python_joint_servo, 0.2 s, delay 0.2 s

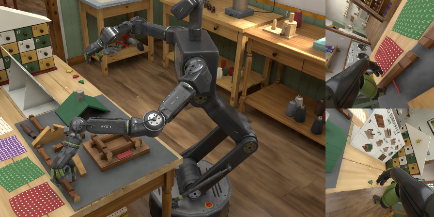R joints 89 46 -80 107 49 -100 51, 530 -258 188, -4 -40 -92, 100 -8 -1, 35, tips 15 22 124, 23 72 125, 7 72 126, -10 40 66, -22 39 59. L joints 61 42 -44 53 21 -75 27, 613 543 57, -21 33 -92, -85 -52 0, 37, tips 15 -21 124, 24 -73 125, 7 -73 125, -10 -40 66, -22 -39 59. Torso joints 367. Base. Camera 363 1599 1049, -10 -84 -54, -99 11 0
right.servo_j([1.562, 0.797, -1.397, 1.876, 0.859, -1.742, 0.887])
right.gripper.move(0.035)
right.move_thumb(0.015, 0.022, 0.124)
right.move_index(0.023, 0.072, 0.125)
right.move_middle(0.007, 0.072, 0.126)
right.move_ring(-0.010, 0.040, 0.066)
right.move_little(-0.022, 0.039, 0.059)
left.servo_j([1.073, 0.733, -0.764, 0.927, 0.360, -1.313, 0.473])
left.gripper.move(0.037)
left.move_thumb(0.015, -0.021, 0.124)
left.move_index(0.024, -0.073, 0.125)
left.move_middle(0.007, -0.073, 0.125)
left.move_ring(-0.010, -0.040, 0.066)
left.move_little(-0.022, -0.039, 0.059)
torso.move(0.367)
base.move(0.000, 0.000, 0.000)

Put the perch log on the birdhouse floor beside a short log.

right.gripper.move(0.036)
right.move_index(0.024, 0.073, 0.125)
right.move_ring(-0.010, 0.040, 0.065)
right.move_little(-0.021, 0.040, 0.059)
left.servo_j([1.046, 0.711, -0.763, 0.885, 0.349, -1.266, 0.494])
left.move_thumb(0.014, -0.020, 0.124)
left.move_ring(-0.010, -0.041, 0.066)
left.move_little(-0.021, -0.039, 0.060)
